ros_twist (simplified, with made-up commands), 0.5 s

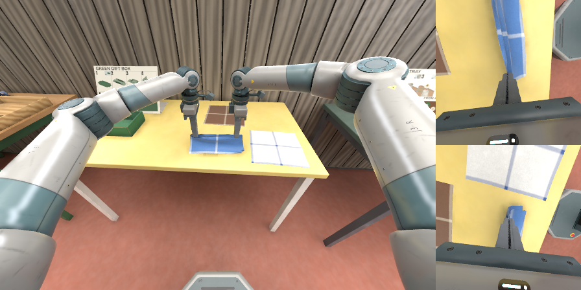R 702 -92 78, -1 0 -100, -100 2 1, 2. L 706 109 79, 0 0 -100, -100 2 0, 2. Base. Head 0 41. Camera 141 0 509, 75 0 -66, 0 -100 0

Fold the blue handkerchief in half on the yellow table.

right_twist: {linear: {x: 0.058, y: -0.001, z: -0.047}, angular: {x: -0.01, y: 0.00, z: -0.01}}
right_gripper: {position: 0.001}
left_twist: {linear: {x: 0.057, y: 0.000, z: -0.048}, angular: {x: 0.00, y: 0.00, z: 0.00}}
left_gripper: {position: 0.001}
cmd_vel: {linear: {x: 0.000, y: 0.000}, angular: {z: 0.000}}
head: {pan: 0.00, tilt: 0.00}
